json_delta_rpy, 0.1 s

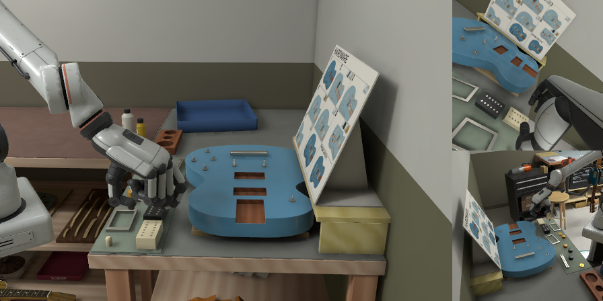R 320 -374 74, 0 1 -100, 79 -61 0, 29, tips 23 31 156, 23 102 157, 9 62 105, -14 57 94, -31 56 84. Base. Camera -5 -1145 512, 52 78 -35, 83 -56 0

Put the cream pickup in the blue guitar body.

{"arm": {"position": {"x": 0.1, "y": 0.0, "z": -4.0}}}
